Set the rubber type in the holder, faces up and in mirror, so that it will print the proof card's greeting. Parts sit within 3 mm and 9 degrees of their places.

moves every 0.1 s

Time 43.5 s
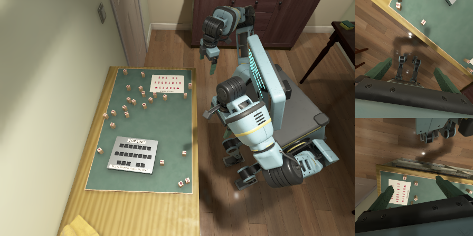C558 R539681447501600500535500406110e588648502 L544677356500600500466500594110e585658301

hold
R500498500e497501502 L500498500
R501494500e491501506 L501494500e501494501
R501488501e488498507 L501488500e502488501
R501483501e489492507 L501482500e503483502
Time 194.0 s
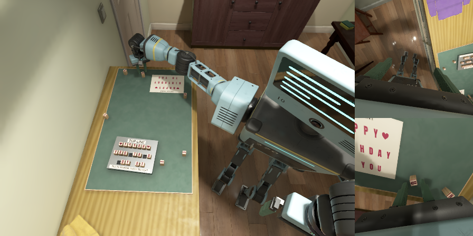C558 R447726484500600500409500458031e512671442 L564630260500600500416500554110e632611250

R500512500
R500510500
R500506500
hold
R500501499
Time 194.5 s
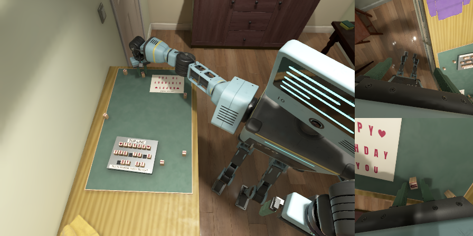C558 R447730484500600500409500458031e511673441 L564630260500600500416500554110e632611250

R500500500500500500469
hold
R500500500
hold
hold
hold
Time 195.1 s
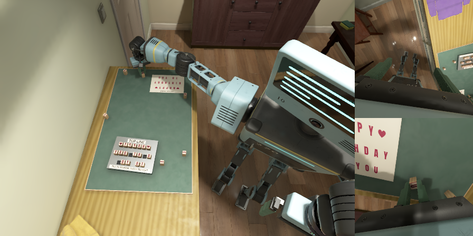C558 R447730484500600500409500458017e511673441 L564630260500600500416500554110e632611250

R500494498500501500500
R499487493500503500500
R499480482500507500500
R498475469500513500500e517499512
R497473454499519500500e515501510
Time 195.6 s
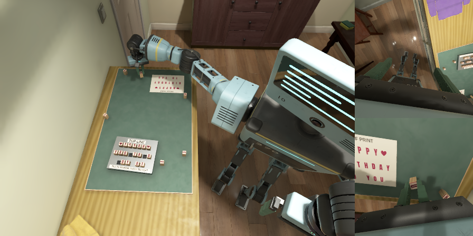C558 R446720473499600501404499473017e517671445 L564629260500600500416500554110e632611250

R495475443499523499500e509504504
R494483437499526499500
R494490433499528499500
R494495431499528499500
R493499431499528500500
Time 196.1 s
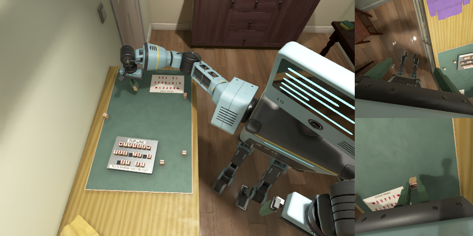C558 R442714438500600501403500523017e518674445 L564630260500600500416500554110e632612251

R493500431499528500500
R493500430499529499500
R494500431499529499500
R494500432499528500500
R493499432499528500500
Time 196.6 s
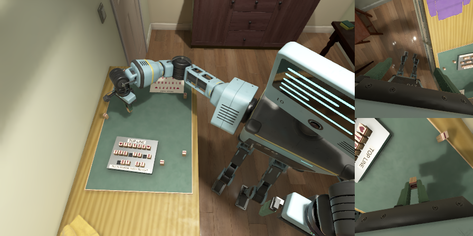C558 R438714400500600501428499569017e506675437 L564630260500600500416500554110e632612251

R493499432499529499500
R494500432500529500500
R494500432500529500500
R494500432499529500500
R494501433499528500500e473477458
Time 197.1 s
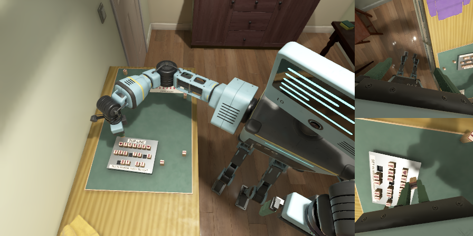C558 R434714363500600501474499597017e489667419 L564630260500600500416500554110e632612251

R494504436499527500500
R494507440499525500500
R496510454500520500500
R497508468500514500500
R498506483499508500500
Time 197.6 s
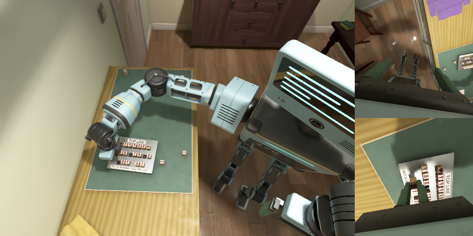C558 R431718338500600501510499600017e480658397 L564630260500600500416500554110e632611250

R499503493
R500501498500501500500
hold
hold
hold
R500503501
